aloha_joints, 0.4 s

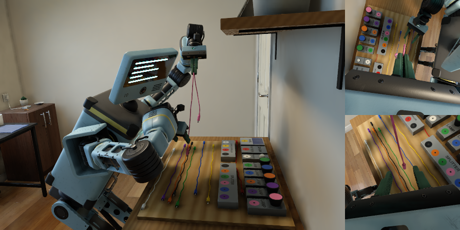R joints 135 43 -74 136 94 -63 28, 382 -28 212, 22 63 -74, 94 -33 0, 50. L joints 162 30 -66 74 132 -107 -18, 430 116 491, 1 -51 -86, -100 -1 0, 2. Torso joints 290. Base. Camera 586 -1197 631, -19 95 -25, 98 19 -6
[2.827, 0.521, -1.158, 1.288, 2.312, -1.873, -0.319, 0.02, 2.352, 0.755, -1.283, 2.376, 1.633, -1.095, 0.496, 0.46, 0.290, 0.000, 0.000, 0.000]

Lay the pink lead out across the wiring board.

[2.828, 0.521, -1.157, 1.289, 2.312, -1.872, -0.318, 0.00, 2.353, 0.755, -1.283, 2.377, 1.634, -1.095, 0.497, 0.46, 0.290, 0.001, 0.060, -0.001]
